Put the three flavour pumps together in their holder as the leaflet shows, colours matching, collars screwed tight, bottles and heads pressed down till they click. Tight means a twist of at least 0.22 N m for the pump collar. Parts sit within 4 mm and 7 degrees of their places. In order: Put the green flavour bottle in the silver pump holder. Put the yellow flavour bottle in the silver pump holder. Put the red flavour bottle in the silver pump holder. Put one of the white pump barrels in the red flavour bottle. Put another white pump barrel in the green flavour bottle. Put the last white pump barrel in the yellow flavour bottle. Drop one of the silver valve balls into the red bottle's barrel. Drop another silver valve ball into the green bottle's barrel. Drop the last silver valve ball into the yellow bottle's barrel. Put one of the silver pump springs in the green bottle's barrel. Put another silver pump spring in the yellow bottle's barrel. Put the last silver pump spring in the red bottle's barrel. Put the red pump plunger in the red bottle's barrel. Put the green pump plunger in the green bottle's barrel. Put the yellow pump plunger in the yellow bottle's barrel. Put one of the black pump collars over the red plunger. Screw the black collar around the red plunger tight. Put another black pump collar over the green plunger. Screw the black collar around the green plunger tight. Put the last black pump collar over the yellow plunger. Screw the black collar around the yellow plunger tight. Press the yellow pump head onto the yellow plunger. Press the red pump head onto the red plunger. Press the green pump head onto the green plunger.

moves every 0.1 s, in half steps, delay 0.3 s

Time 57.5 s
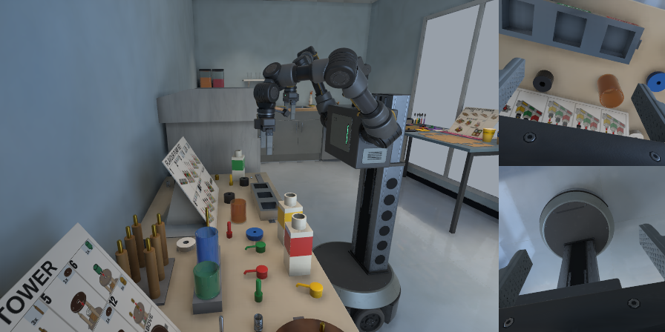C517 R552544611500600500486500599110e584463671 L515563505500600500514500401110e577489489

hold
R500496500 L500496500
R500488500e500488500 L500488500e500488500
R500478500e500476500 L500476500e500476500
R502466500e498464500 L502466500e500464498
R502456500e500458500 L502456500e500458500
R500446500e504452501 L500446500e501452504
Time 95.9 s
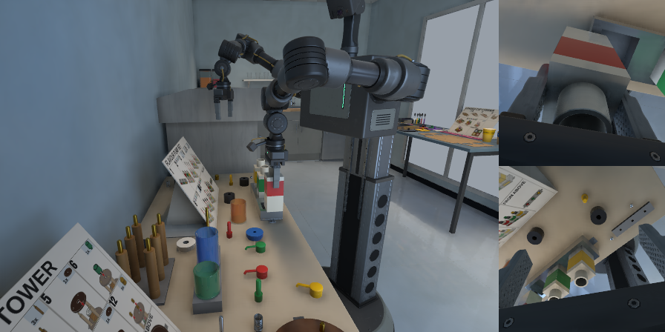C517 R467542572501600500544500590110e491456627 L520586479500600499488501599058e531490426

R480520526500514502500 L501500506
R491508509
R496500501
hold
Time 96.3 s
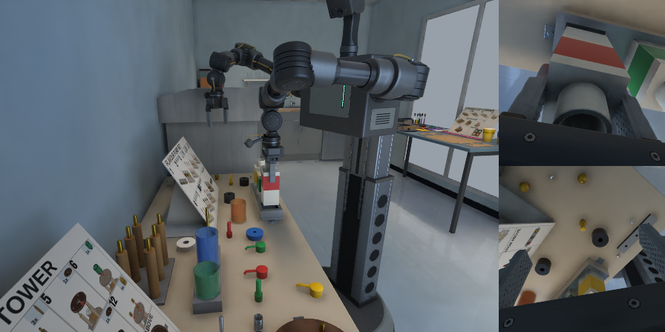C517 R460550583501600500557500582110e491463632 L519586486500600499488501599058e528490433

hold
L496508497
L495516495
L494520497
L498516498502500500500
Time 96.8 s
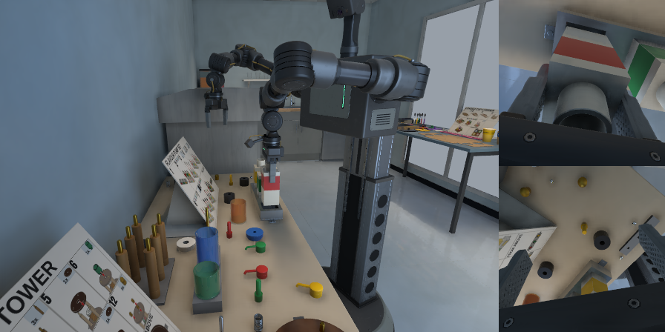C517 R459550583500600500558500582110e491464633 L519586486500600500488500599058e528491433

L500518500
L500520500
L500522500
hold
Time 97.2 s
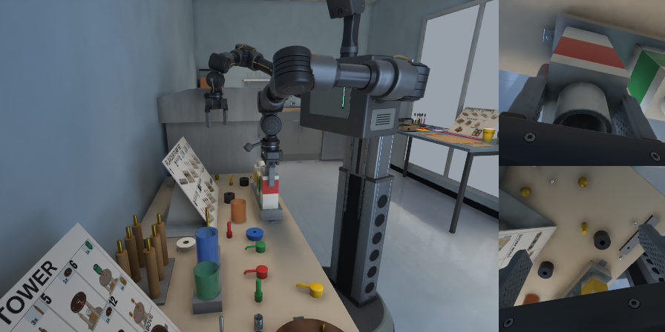C517 R459550583500600500558500582110e491464632 L518589486500600500488500599058e528493433

hold
hold
L496506497
L496492497
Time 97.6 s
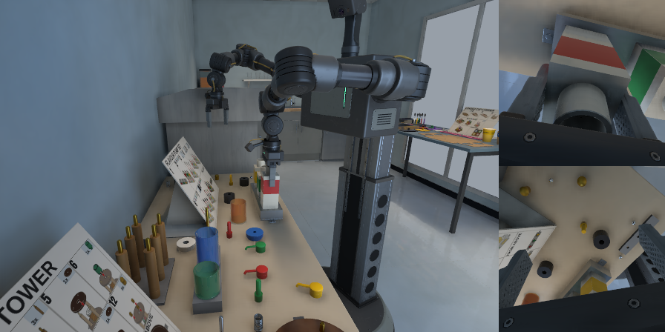C517 R460550583500600500558501582110e491464632 L518590486499600500488500599058e528494432

L496482497
L500474500
L504482501
hold
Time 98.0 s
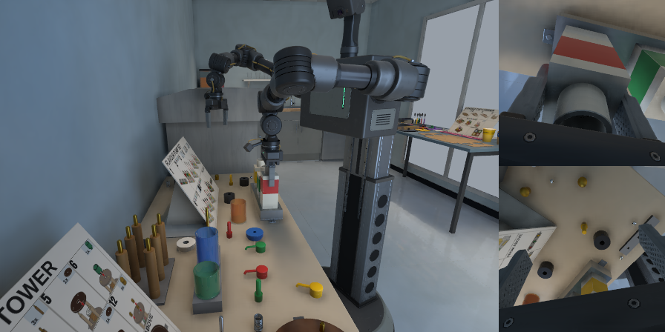C517 R459550583500600500558500582110e491464633 L518588486500600501488500599058e529493432

hold
L498500500
hold
hold
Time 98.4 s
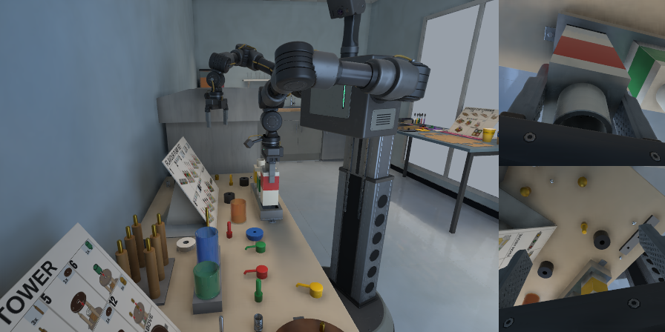C517 R459550583500600500558500582110e491464632 L518586486500600500488500599058e529491432

L502508500
L502516500498498500500
L502520500
L500516500
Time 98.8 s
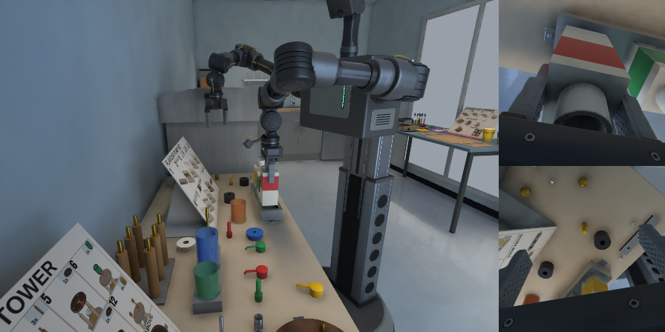C517 R459550583500600500558500582110e491464632 L518586486500600500488500599058e529491432

L500518500
L500520500
L500520500
hold
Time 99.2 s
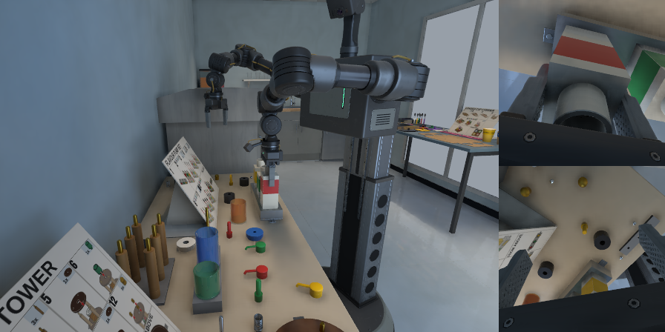C517 R459550583500600500558500582110e491464632 L518589486500600500487500599058e528494433

hold
hold
L498506500
L498492500
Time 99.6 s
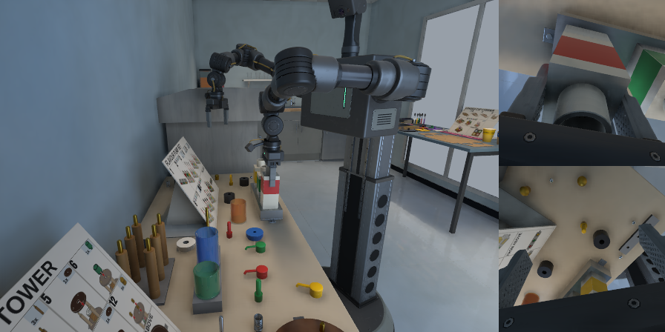C517 R460550583500600500558501582110e491464632 L519590486499600500487500599058e528494432

L498480502
L500474502
L502482500
hold
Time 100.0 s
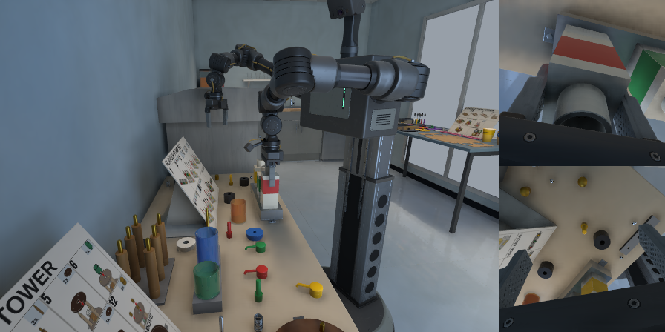C517 R459550583500600500558500582110e491464633 L518588486500600500487500599058e528493433

hold
hold
hold
hold
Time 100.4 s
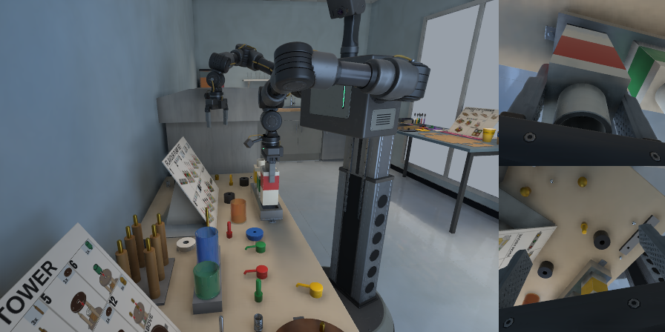C517 R459550583500600500558500582110e491464632 L518586486500600500487500599058e529491432

L504504501
L508510499502500500500
L506514499
L502516500
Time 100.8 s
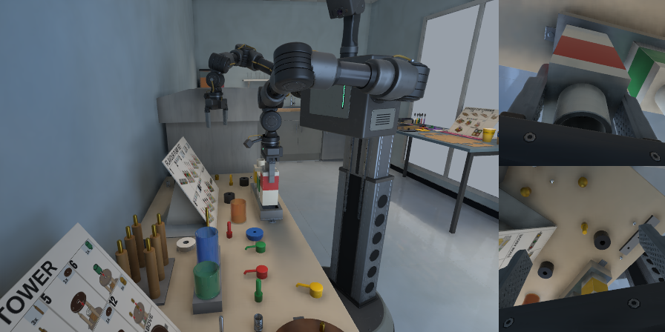C517 R459550583500600500558500582110e491464632 L518586486500600500487500599058e529491432

L500518500
L500520500
hold
L500504500
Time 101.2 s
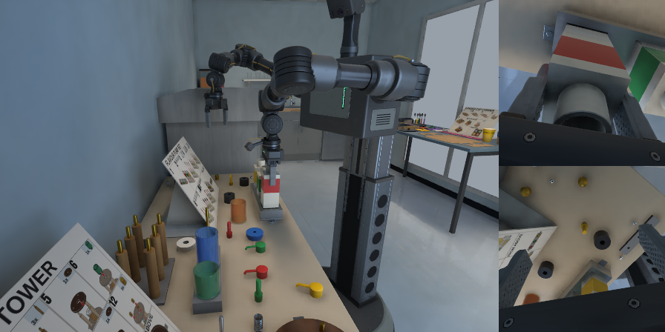C517 R459550583500600500558500582110e491464632 L519589486500600500487500599058e528494432

hold
hold
L502514500
L500528500
L500534500
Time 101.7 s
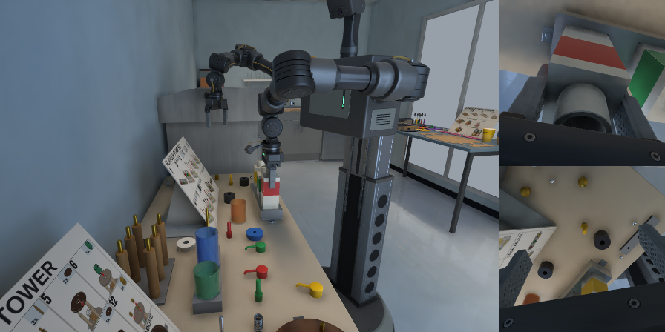C517 R459550583500600500558500582110e491464632 L519591486500600500487500599058e528496432

L500532500
L502528500
L502522500
L502518500
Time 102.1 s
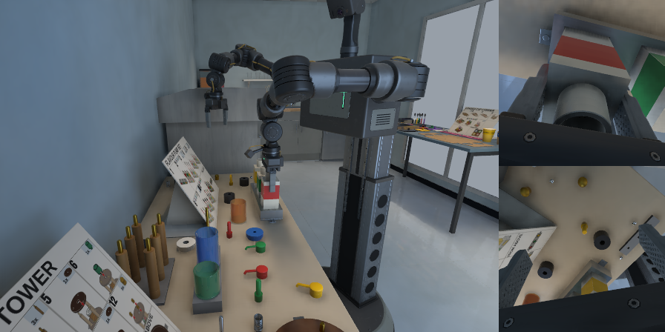C517 R459550583500600500558500582110e491464632 L519597486500600500487500599058e528501433

hold
hold
hold
L504506499
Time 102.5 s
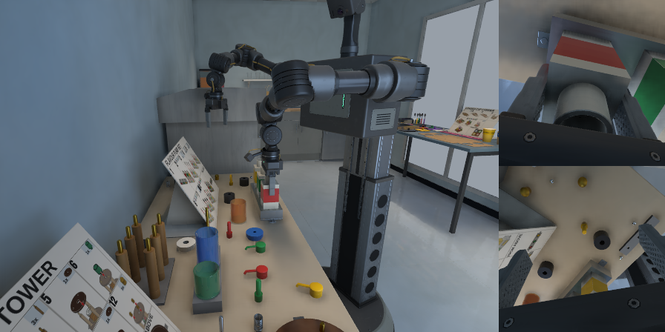C517 R459550583500600500558501582110e491464632 L518598486500600500487500599058e528501433

L504494499e498488498
L504492499
hold
hold
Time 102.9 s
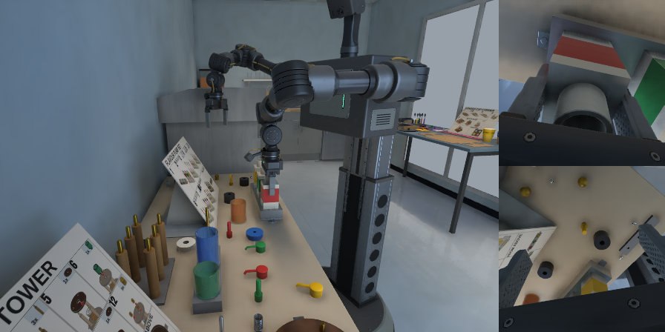C517 R459550583500600500558500582110e491464633 L518598486500600500487500599058e528501433

R487506492500506500460 L504496499
R464518481500512500460 L504500499500500500520
R434532467502522500460e450524449 L504502499
R411544454502528500460e439534429 L504498499
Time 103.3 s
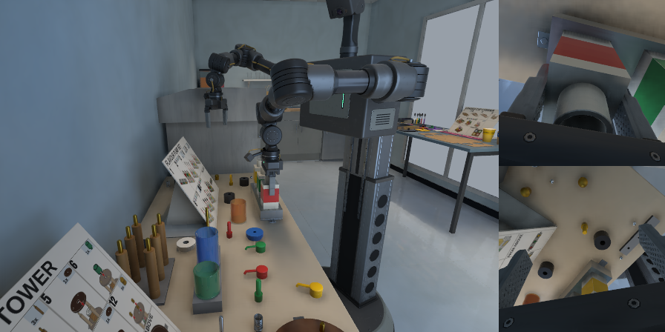C517 R458551583500600499559500581110e490464632 L518598486500600500487500599058e528500433

R400552448500532500460 L504480499
R394552447500532502469 L500454498
R396550447500534502500e446548408 L501424494
R398552450500534502500 L506404487
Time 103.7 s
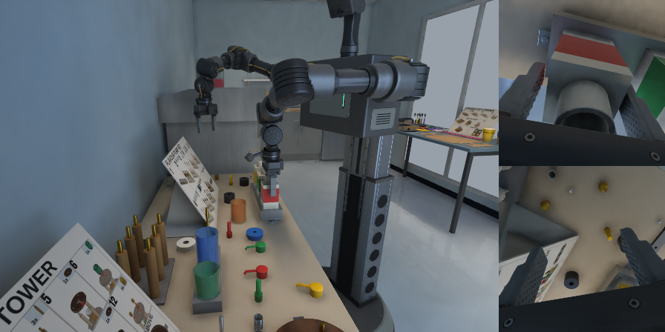C517 R442559574501600500573499569061e479469617 L519597486500600500487500599078e528499433

R406550453500532502500 L517412462
R413542456499528504500 L529436435
R436530465499520504500 L539456406
R461518478500512502500 L546466387
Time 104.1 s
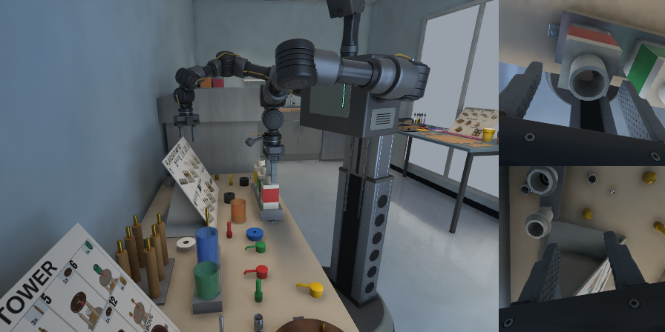C517 R421570564501600500587499550045e469479596 L520580483500600500487500599078e531486428

R481506491 L549470380e577470392
R494500497500502502500 L551470382e589468393
L551470382e600454403
L550470384e609454412
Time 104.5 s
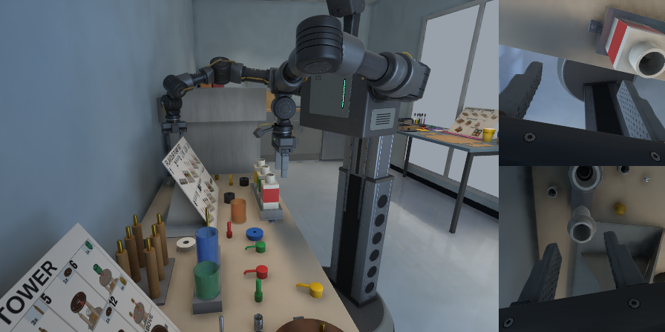C517 R411574559501600500591499541045e466485583 L529572461500600501487499599078e543479407

L549470381e619466415
L549470380e626484418
L549470380e629492429
L549470381e629498441
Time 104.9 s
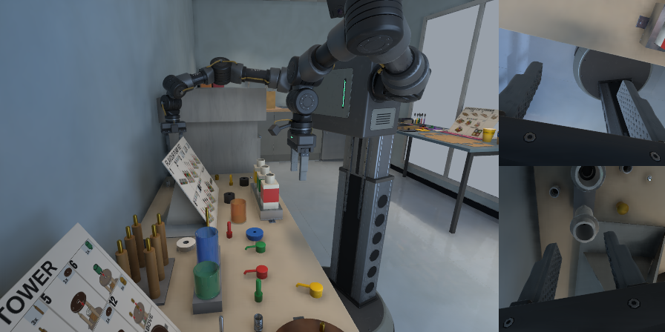C517 R411574559500600500591500540045e466486583 L539566437500600500487499599078e566471388

L551470382e629488457
L548470383e623488468
L549468381e618498476
L548470383498500500500e605512482
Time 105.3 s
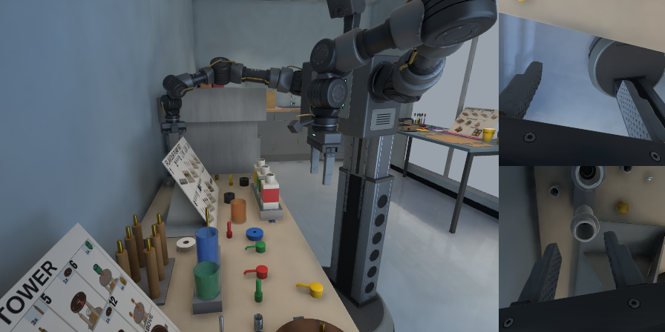C517 R411574559500600500591500540045e466485583 L549560412500600501487499599078e593470375

L545472389e590506490
L540476400e569498497
L528482427e544498500
L516488454e524500501
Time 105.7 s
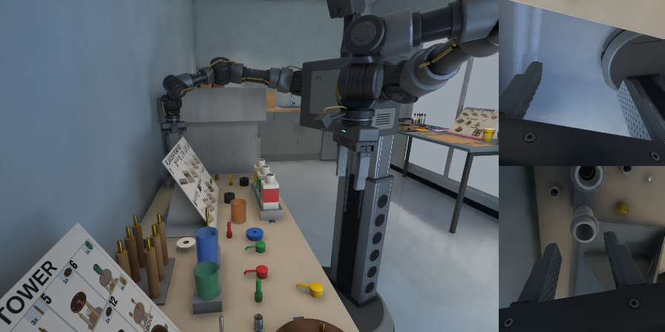C517 R411574559500600500591500540045e466485583 L559553389499600501487499599078e616471371

L507494479
L501496492
hold
hold
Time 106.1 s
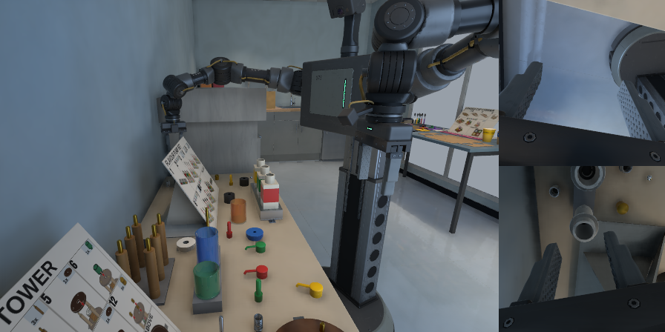C517 R411574559500600500591500540045e466485583 L564551378500600501487499599078e623471372

R502510502
R503522505
R503538505
R504544503
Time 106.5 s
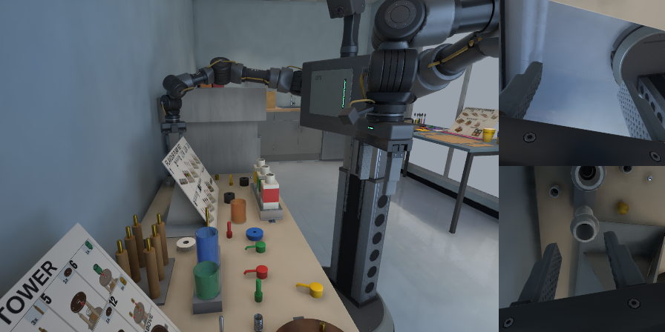C517 R411575559500600500591500540045e466486583 L564551378500600500487500599078e623471372

R502538502
R500524500
hold
hold
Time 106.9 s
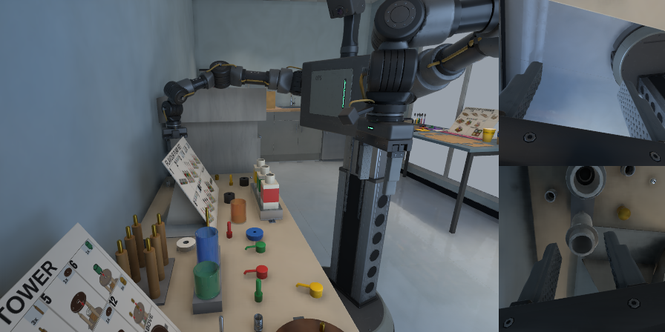C517 R412583560500600500591500540045e465490584 L564551378500600500487500599078e623471372

hold
hold
R500500502500500500474
hold
hold
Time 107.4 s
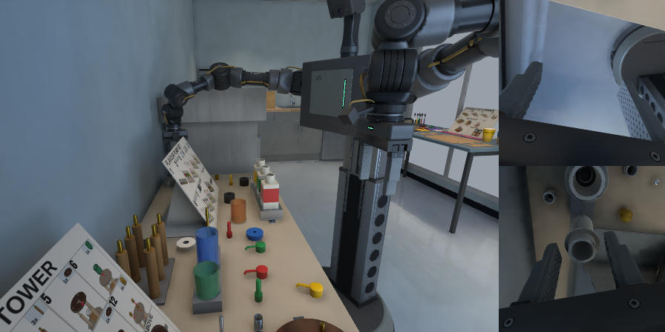C517 R412584559500600500591500540045e465491584 L564551378500600500487500599078e623471372

hold
hold
L500500500
R500496500
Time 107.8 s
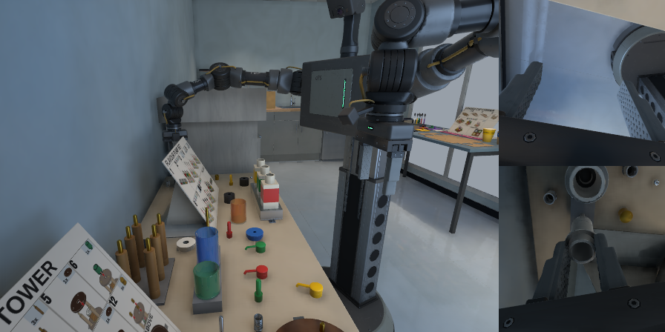C517 R412584560500600500591500540025e465491584 L564551378500600500487500599078e623471372

R502478500
R502452498
R502416498
R506388501
R526380500
R551388499
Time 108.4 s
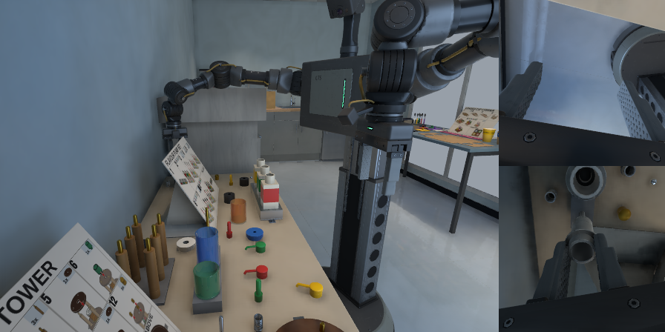C517 R412578559500600500591500540025e466485585 L564551378500600500487500599078e623471372

R581408499
R601424498e536440576
R616440494e541440570
R623452487e539450558
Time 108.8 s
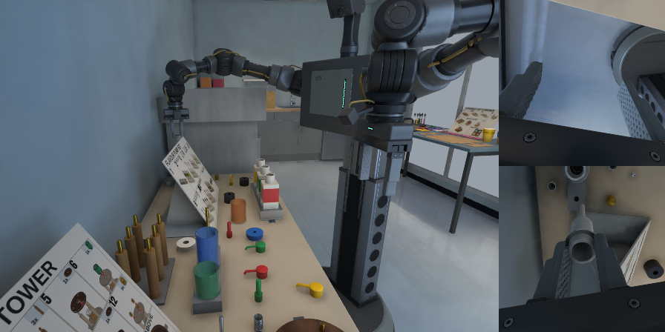C517 R419554559499600500591501540025e471470594 L564551377500600500487500599078e623471372

R627468475e529468542
R624480463e525466522
R625490457e520464501
R624494450
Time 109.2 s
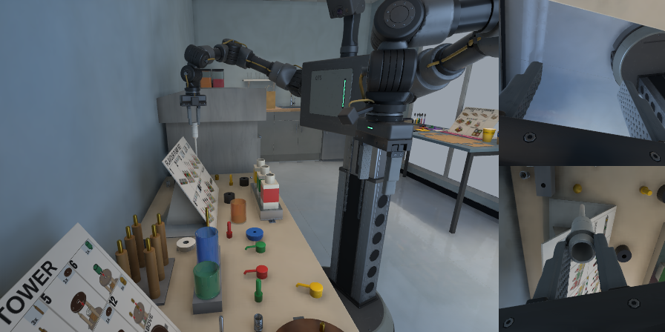C517 R442542557499600500591501541025e479460607 L564551378500600500487500599078e623471372

R621494442
R618494433
R609496424e498468427
R604496415e499466407
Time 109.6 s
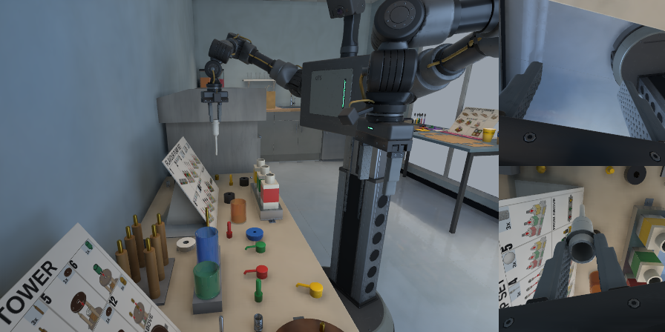C517 R467540548499600500591501540025e481454605 L564551378500600500487500599078e623471372

R599496409500502498500e496476395
R596496404
R589498397
R579498392
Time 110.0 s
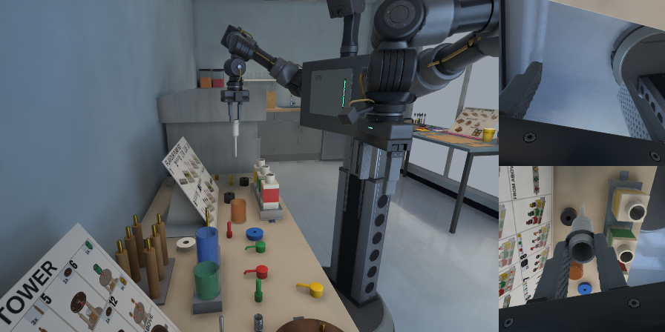C517 R489539533499600500592501540025e481447587 L564551378500600500487500599078e623470372

R570502384e526492370
R561504381e534496373
R552506386e536502386
R544506399e536506402
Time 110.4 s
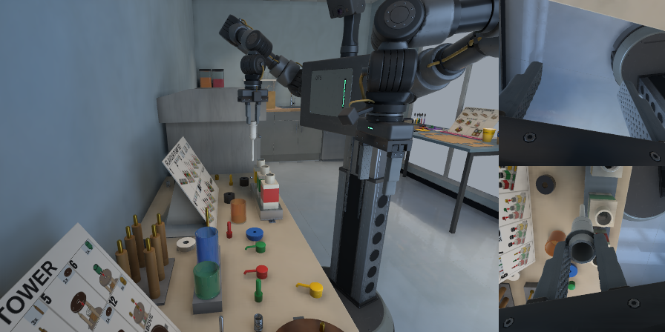C517 R506538512499600501592500540025e485444561 L564551378500600500487500599078e623471372

R532504426
R520502454
R511500479
hold
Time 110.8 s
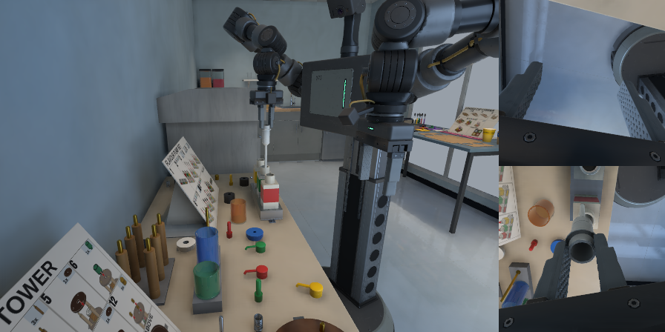C517 R517539490500600501592500540025e492445540 L564551377500600500487500599078e623471372

R500500500
hold
R500504500
R499516504
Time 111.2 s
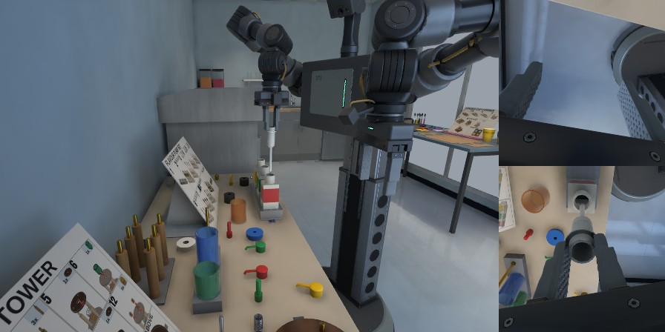C517 R519539486500600500592500540025e493445538 L564551378500600500487500599078e623471372

R497532508
R497556506
R497574504
R500582500
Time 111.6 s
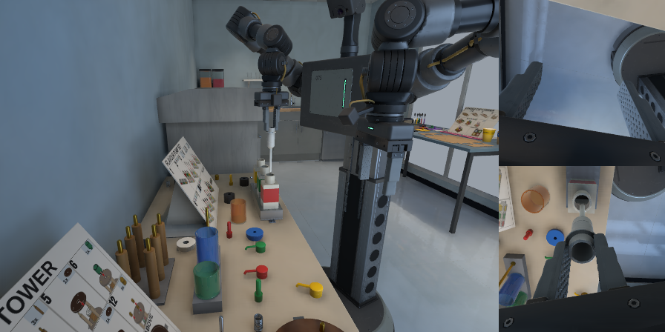C517 R519541486500600500592500540025e492447537 L564551377500600500487500599078e623471372

R500580500
R500566500
R500550502
R500532502
